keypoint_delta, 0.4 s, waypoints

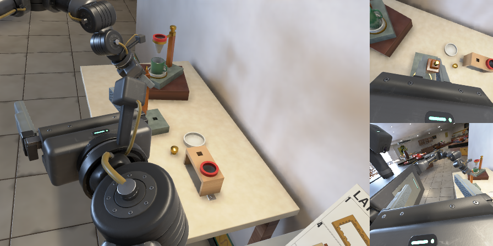R -117 253 345, -53 7 84, 84 5 53, 110. L -50 564 945, 61 73 29, 44 0 -90, 22. Base. Camera 1567, 8 61 79, 99 -13 0

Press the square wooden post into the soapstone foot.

R500500500 L493521507495500510505500489 B500500500
